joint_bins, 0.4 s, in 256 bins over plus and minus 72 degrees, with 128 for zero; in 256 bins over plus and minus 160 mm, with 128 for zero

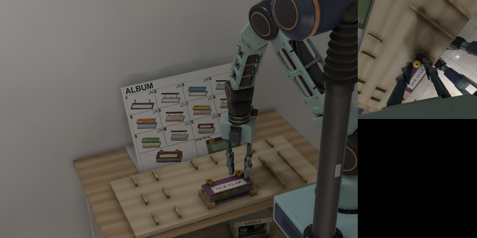R joints -32 34 -19 122 23 28 -142, 414 107 91, -1 0 -100, -67 -74 1, 36. Torso joints 411. Base. Camera -927 765 1214, 80 -28 -53, -36 -93 -5

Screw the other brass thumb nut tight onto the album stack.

131 127 131 128 123 127 112 66 128 128 128 128
